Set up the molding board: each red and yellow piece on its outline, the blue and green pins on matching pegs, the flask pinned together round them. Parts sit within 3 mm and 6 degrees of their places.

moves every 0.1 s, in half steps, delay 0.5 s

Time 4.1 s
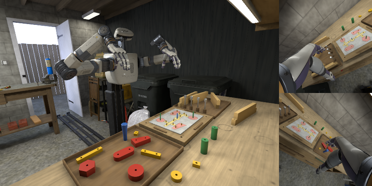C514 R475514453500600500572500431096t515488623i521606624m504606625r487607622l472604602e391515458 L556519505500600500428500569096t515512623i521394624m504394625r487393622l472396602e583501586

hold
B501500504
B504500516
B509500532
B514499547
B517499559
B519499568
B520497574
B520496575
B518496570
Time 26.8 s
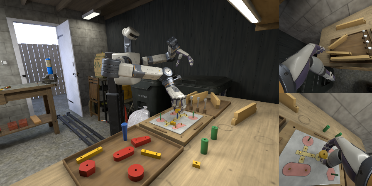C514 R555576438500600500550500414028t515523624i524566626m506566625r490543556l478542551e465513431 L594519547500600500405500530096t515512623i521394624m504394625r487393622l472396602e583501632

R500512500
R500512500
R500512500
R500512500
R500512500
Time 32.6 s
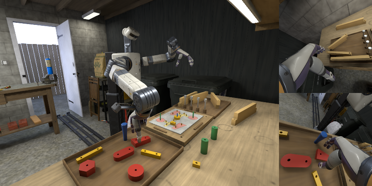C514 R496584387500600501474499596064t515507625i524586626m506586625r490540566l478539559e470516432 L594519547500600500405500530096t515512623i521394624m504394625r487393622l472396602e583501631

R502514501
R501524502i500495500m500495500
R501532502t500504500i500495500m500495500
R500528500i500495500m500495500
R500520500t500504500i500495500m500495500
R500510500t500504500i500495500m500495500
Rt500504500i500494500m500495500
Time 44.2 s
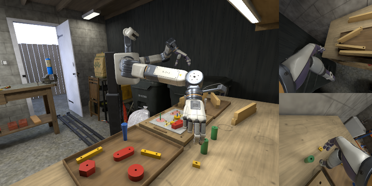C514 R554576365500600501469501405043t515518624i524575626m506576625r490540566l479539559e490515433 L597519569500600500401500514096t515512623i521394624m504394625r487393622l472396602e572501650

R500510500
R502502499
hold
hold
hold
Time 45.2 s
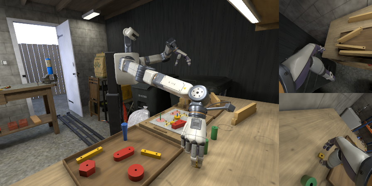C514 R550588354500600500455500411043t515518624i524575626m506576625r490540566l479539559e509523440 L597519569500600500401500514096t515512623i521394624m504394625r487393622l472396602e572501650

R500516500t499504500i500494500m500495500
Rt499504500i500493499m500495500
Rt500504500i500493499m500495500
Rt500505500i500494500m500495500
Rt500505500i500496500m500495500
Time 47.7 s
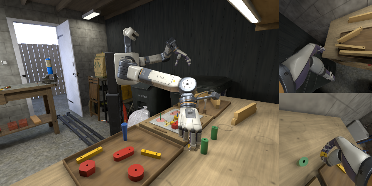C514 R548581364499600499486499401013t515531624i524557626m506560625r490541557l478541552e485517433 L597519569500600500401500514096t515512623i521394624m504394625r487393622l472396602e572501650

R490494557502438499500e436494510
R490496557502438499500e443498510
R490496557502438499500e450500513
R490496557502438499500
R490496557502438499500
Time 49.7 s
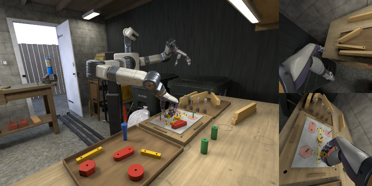C514 R538576423500600501589500545013t515531624i524557626m506560625r490542556l478542551e443514438 L597519569500600500401500514096t515512623i521394624m504394625r487393622l472396602e572501650

hold
hold
R500500500502500501500
R502504499
R502508499
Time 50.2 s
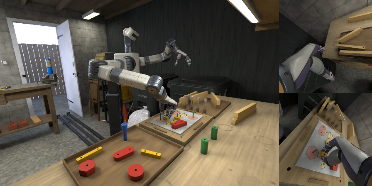C514 R537581428500600501579500561013t515531624i524557626m506560625r490542556l478542551e446514437 L597519569500600500401500514096t515512623i521394624m504394625r487393622l472396602e572501650

R500510500
R500510500500498500500
R500510500
R500510500
R500510500
R500510500
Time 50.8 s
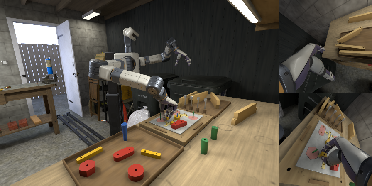C514 R537582428499600502579500561013t515531624i524557626m506560625r490542556l478542551e446514437 L597519569500600500401500514096t515512623i521394624m504394625r487393622l472396602e572501650

R500510500
R500508500
hold
hold
R500502500t502511497i499494498m500496498
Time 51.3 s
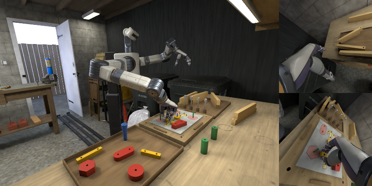C514 R537585428499600502578500562013t515531624i524557626m506560625r490542556l478542551e447514437 L597519569500600500401500514096t515512623i521394624m504394625r487393622l472396602e572501650

R500500500t501500500i500499500m500499500
Rt500498500i500502500m500502500
R500498500t500497500i500504500m500504500
R498498499t500494500i500512500m500509500r500499502l500499501
R497498497t500494500r500497503l501498505
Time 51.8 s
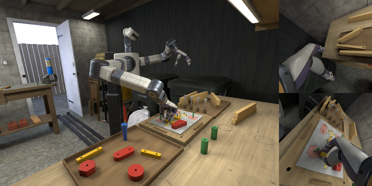C514 R537586428499600502578500562013t515530624i524557626m506559625r490542556l478542551e448514437 L597519569500600500401500514096t515512623i521394624m504394625r487393622l472396602e572501650

R497494497t500499500i499506500r500499506l500499503
R499486498r500499504l501499505
R500480500l500500503
R500480500r500500502l500500502
R498486501r500500502l500500502
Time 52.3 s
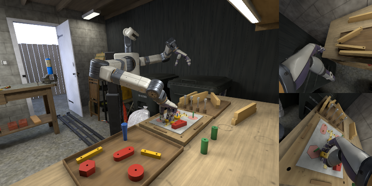C514 R536586428499600502578500562027t515524624i524566626m507566625r490542557l478542552e447514437 L597519569500600500401500514096t515512623i521394624m504394625r487393622l472396602e572501650

R500494500r500500502
Rr500500502
Rr500500502l501499501
hold
R500492500t500488500i500511500m500511501
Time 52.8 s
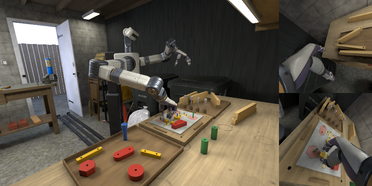C514 R536582428499600502578500562030t515525624i523569626m507569625r490540563l478540557e446514437 L597519569500600500401500514096t515512623i521394624m504394625r487393622l472396602e572501650

R500480500t500477500i500523500m500523501
R494458495500504500500m500520500e485506506
R485436486500508500500e476506509
R463434467500518500500e461504516
R438454445500530500500e447502524
R420478427500540500500e438506531
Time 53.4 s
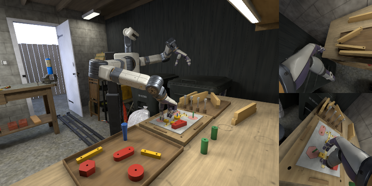C514 R536581428499600502578500562043t515518625i524576626m507576626r490540566l479539559e446514437 L597519569500600500401500514096t515512623i521394624m504394625r487393622l472396602e572501650

R414494421500542500500
R414502421500544500500
R416504420498544501500
R416502420498544501500
R417502422498542501500
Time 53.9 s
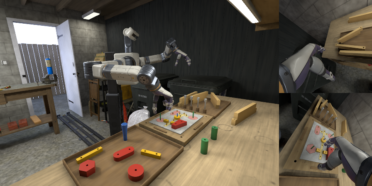C514 R527568420499600502587500549075t515502624i524592626m507592625r490540566l479539559e438515440 L598519569500600500401500514096t515512623i521394624m504394625r487393622l472396602e572501650

R414504421498542501500
R416504420498542501500
R414504421500544500500
R417502422500544500500
R415502423499544502500
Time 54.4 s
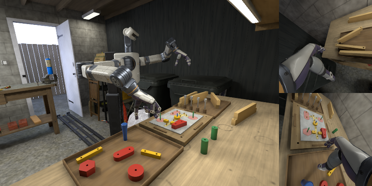C514 R506568399500600502599499512075t515502624i523592626m507592625r490540566l479539559e425515448 L597519569500600500401500514096t515512623i521394624m504394625r487393622l472396602e572501650

R417502422499542502500
R417504422498542501500
R416504420498544501500
R416508420499544502500
R419516422499542502500
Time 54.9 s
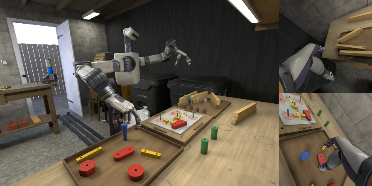C514 R484569379501600502597499474075t515502624i523592626m507592625r490540566l479539559e420515452 L597519569500600500401500514096t515512623i521394624m504394625r487393622l472396602e572501650

R433534434498536501500
R453560453498524501500
R476568474499512502500
R491558490
R499534498
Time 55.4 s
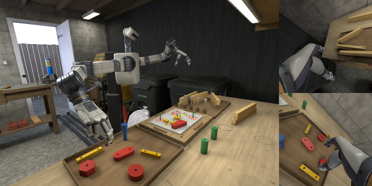C514 R462570359500600501580500440075t515502624i523592626m507592625r490540566l479539559e422515450 L597519569500600500401500514096t515512623i521394624m504394625r487393622l472396602e572501650

hold
hold
hold
hold
R502506499t500505500i500497500m500495500
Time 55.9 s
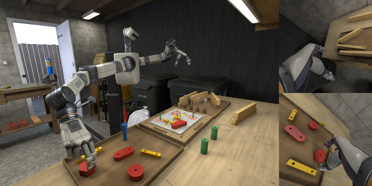C514 R453583351500600501570500428075t515502624i523592626m507592625r490540566l479539559e430522446 L597519569500600500401500514096t515512623i521394624m504394625r487393622l472396602e572501650

R502514501
R502526501499498498500t500505500m500495500
R501534502t500505500i500497500m500495500
R500530500m500495500
R500522500t500504500i500497500m500495500
Rt500504500i500497500m500495500
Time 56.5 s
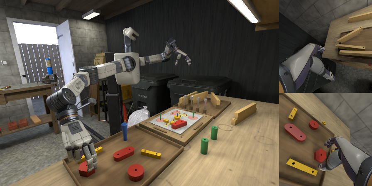C514 R454584351500600500570500429073t515503624i523591626m507591625r490540566l479539559e430523446 L597519569500600500401500514096t515512623i521394624m504394625r487393622l472396602e572501650

Rt500504500i500497500m500495500
R500500500t500504500i500497500m500495500
Rt500504500i500496500m500495500
Rt500504500m500499500
Rt500499500i500496500
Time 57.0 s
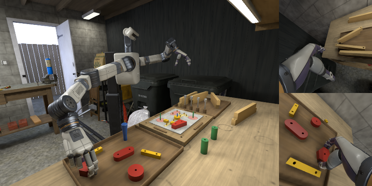C514 R454591351501600500571500429059t515510624i523587626m507582625r490540566l479539559e432527445 L597519569500600500401500514096t515512623i521394624m504394625r487393622l472396602e572501650

Ri500495500
Ri500495500
Ri500494500
Ri500494500
Rt500506499i500497499m500497499
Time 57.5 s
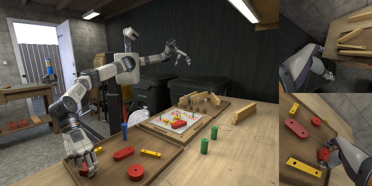C514 R454592351501600500571500429050t515514625i523581626m507577626r490540566l479539559e432527445 L597519569500600500401500514096t515512623i521394624m504394625r487393622l472396602e572501650

Rt501516498i500495498m499493498r500501498l500500498
Rt502523497i499491498m499490498r500500497
Rt502522496i499489498r500500497l501500497
Rt501523496i499488498m500489497r500500497
Rt501522496r500500497l501501498
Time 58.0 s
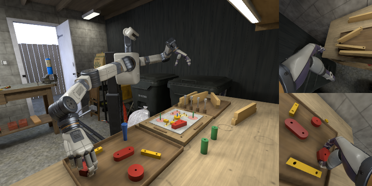C514 R454592351501600500571500429049t515512624i524574626m507577625r490540566l479539559e432527445 L597519569500600500401500514096t515512623i521394624m504394625r487393622l472396602e572501650

Rr500500497l500500498
Rr500500497l500500498
hold
Rr500501498l500501498
R500498500
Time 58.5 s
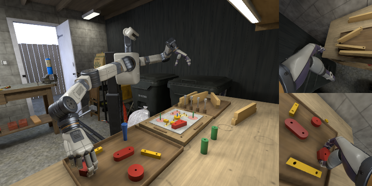C514 R454592351501600500571500429045t515515624i524575625m506575625r490540562l479539556e432527445 L597519569500600500401500514096t515512623i521394624m504394625r487393622l472396602e572501650

R500486500
R500470500r499501498l500501498
R501444502
R504424505500498500500
R516412518500494500500r500502499
R533414536500488500500e461446522
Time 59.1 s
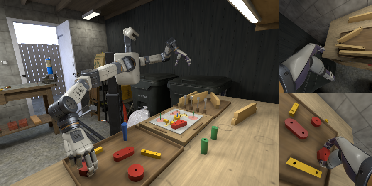C514 R454591351501600500571500429045t515515624i524575625m506575625r491541558l479541553e432527445 L597519569500600500401500514096t515512623i521394624m504394625r487393622l472396602e572501650

R552436556500480500500
R564462571500474500500
R571482579502472499500
R574492581502470499500
R574496583502470499500
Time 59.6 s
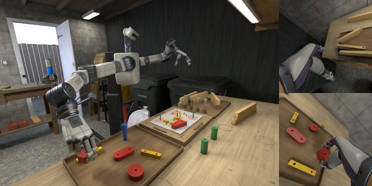C514 R455577352501600500572500430045t515515624i524575625m506575625r490542556l478542551e427520447 L597519569500600500401500514096t515512623i521394624m504394625r487393622l472396602e572501650

R574496583502470499500
R574496583502472499500
R576496582501470498500
R574496583501470498500
R574494581502470499500
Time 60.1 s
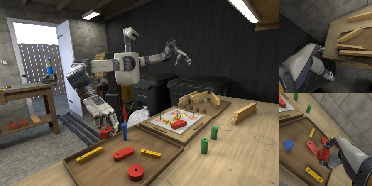C514 R473567372500600500586500450045t515515624i524575625m506575625r490543555l478542551e416512456 L597519569500600500401500514096t515512623i521394624m504394625r487393622l472396602e572501650

R574494581502472499500
R574494581502472499500
R574496581502472499500
R574496581502470499500
R576494582502470499500
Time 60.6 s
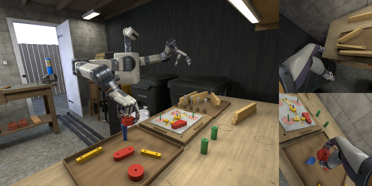C514 R490566391500600500596500471045t515515624i524575625m506575625r490543555l478542551e414511458 L597519569500600500401500514096t515512623i521394624m504394625r487393622l472396602e572501650

R574494583500470500500
R574498581500472500500
R571504579502472499500t503523496i498488498
R561522566502476499500
R546542549500482500500
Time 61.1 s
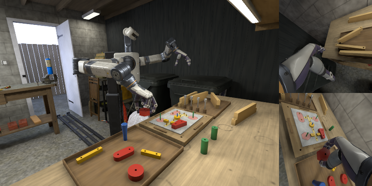C514 R509564411500600501600500496045t515515624i524575625m506575625r490543555l478542551e417510455 L597519569500600500401500514096t515512623i521394624m504394625r487393622l472396602e572501650

R524546526500490500500
R507536510
R498518501
Rt500522496
R500500500
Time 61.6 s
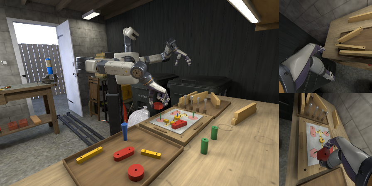C514 R527565431499600501598501520045t516515624i523575625m506575625r490543555l478542551e426509447 L597519569500600500401500514096t515512623i521394624m504394625r487393622l472396602e572501650

hold
hold
R500502500
R500504500500498500500
R502508499
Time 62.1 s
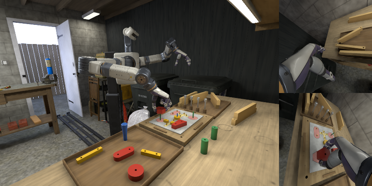C514 R530573435499600501597501525045t516515624i523575625m506575625r490543556l478542551e430509445 L597519569500600500401500514096t515512623i521394624m504394625r487393622l472396602e572501650

R502508499500498500500
R500510500
R500510500
R500510500
R500512500
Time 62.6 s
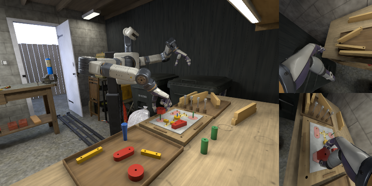C514 R530573435499600501597501526045t515515624i523575625m506575625r490543556l478542551e430509445 L597519569500600500401500514096t515512623i521394624m504394625r487393622l472396602e572501650

R500512500
R500512500
R500510500
R500510500
R500510500
